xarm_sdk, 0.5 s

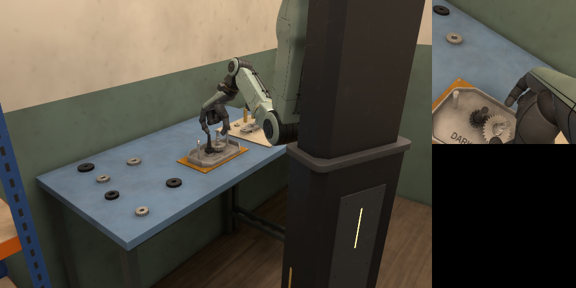R 506 41 88, -22 5 -97, 89 41 -18, 39, tips 20 16 142, 20 96 142, 8 53 81, -13 49 74. Base. Camera -642 552 593, 83 -37 -40, -42 -91 -2
arm.set_servo_cartesian([506.1, 40.9, 88.3, -169.4, -7.9, 113.3])
arm.set_gripper_position(289)
arm.move_thumb(19.6, 16.2, 141.7)
arm.move_index(19.7, 95.7, 142.5)
arm.move_middle(8.3, 53.2, 81.4)
arm.move_ring(-13.3, 49.0, 73.9)
base.move(0.0, 0.0, 0.0)

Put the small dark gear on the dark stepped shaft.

arm.set_servo_cartesian([471.8, 147.9, 102.6, -171.7, -8.7, 121.8])
arm.set_gripper_position(296)
arm.move_thumb(19.3, 15.8, 141.5)
arm.move_index(19.8, 96.9, 142.4)
arm.move_middle(8.3, 52.3, 88.9)
arm.move_ring(-13.3, 48.5, 78.8)
base.move(0.1, 0.0, 0.0)
